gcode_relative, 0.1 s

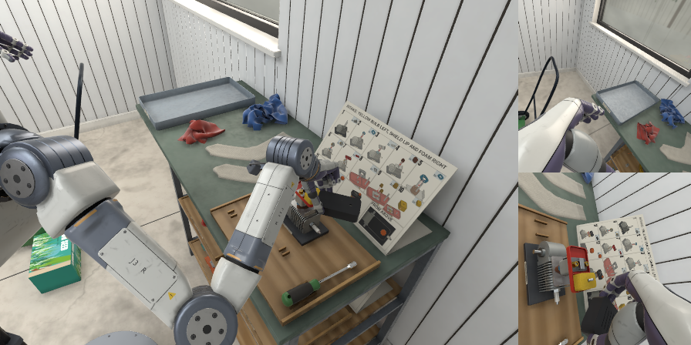R 351 -654 210, -6 -41 -91, 99 -12 -1, 54, tips 15 11 125, 23 79 126, 6 79 125, -10 42 56, -22 42 51. L 518 273 437, 25 -72 -64, -91 -41 11, 96, tips 15 12 123, 21 -106 124, 4 -106 125, -13 -107 122, -28 -104 102. Camera -219 -630 739, 75 18 -63, 23 -97 0

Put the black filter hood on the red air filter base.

T1 G91 G1 X16.6 Y10.7 Z5.4 A0.1 B-0.2 C-5.4 S39.0
